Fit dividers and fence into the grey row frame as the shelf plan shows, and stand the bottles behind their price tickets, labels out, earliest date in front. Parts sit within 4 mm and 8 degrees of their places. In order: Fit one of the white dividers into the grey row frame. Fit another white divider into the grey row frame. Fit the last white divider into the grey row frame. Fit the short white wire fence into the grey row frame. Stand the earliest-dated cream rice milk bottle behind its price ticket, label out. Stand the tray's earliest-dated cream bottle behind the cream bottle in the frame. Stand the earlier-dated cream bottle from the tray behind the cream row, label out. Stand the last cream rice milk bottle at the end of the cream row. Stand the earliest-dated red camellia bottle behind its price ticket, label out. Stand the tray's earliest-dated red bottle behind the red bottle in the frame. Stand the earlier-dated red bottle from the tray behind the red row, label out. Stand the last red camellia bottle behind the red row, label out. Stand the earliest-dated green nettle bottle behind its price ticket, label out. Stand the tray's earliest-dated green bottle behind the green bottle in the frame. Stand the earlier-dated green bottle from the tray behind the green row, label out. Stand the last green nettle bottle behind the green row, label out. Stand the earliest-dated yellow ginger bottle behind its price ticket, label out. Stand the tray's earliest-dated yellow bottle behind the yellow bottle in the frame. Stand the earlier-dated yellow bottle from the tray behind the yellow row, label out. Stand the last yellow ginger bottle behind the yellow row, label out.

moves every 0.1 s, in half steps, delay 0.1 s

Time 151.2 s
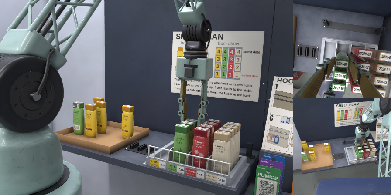C511 R547574526500600500586500448055e501398468

hold
hold
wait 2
R500484500
R497466503
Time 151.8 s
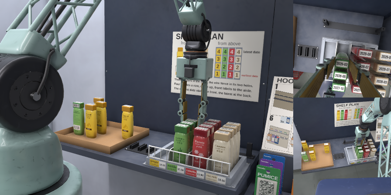C511 R547571527500600500586500448055e500397467

R477458513500496500500
R455462527500488500500
R429476540500470500500
R416488549500452500507
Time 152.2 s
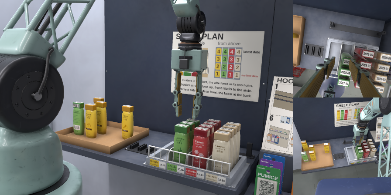C511 R535564533500600500593500463055e492393466

R408500555500434500500
R405502555498422501500
R405500552500416503500
R407500554501416504500
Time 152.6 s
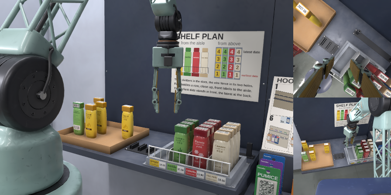C511 R517564544501600499599499513062e480393473

R407500554501416504500
R405502555503416503500
R407502554503416503500
R408500552500416503500
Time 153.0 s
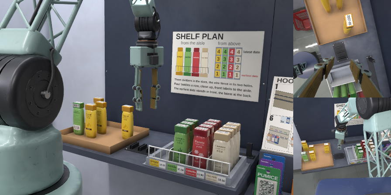C511 R497564555501600499571499570062e469394479

R407500554500418503500
R406502556501418504500
R407502554501416504500
R408502555503416503500
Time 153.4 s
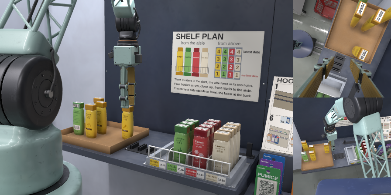C511 R474565569502600499507501600062e458397486

R407500554503418503500
R407500554501418504500
R407502554501418504500
R408502555503418503500
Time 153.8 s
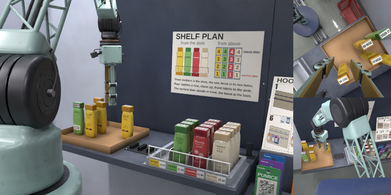C511 R453565580501600499447502585062e447401492

R407500554503422503500
R408502555503430503500
R408502555501448504500
R408500552503468503500
